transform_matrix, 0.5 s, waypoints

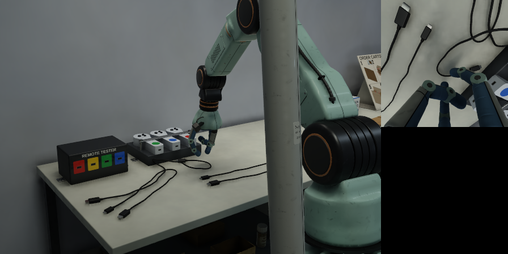R 549 -122 56, 8 0 -100, 100 0 8, 31, tips 0 28 102, 18 11 147, -18 11 146. Base. Camera -467 661 525, 78 -56 -29, -58 -82 1
matrix: -0.001 0.997 0.084 0.549 1.000 0.001 0.001 -0.122 0.001 0.084 -0.997 0.056; gripper: 0.031; thumb: 0.000 0.028 0.102; index: 0.018 0.011 0.147; middle: -0.018 0.011 0.146
base: 0.000 0.000 0.000

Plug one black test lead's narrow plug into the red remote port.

matrix: -0.343 0.872 0.350 0.594 0.939 0.316 0.133 -0.109 0.006 0.374 -0.927 0.052; thumb: 0.000 0.028 0.103
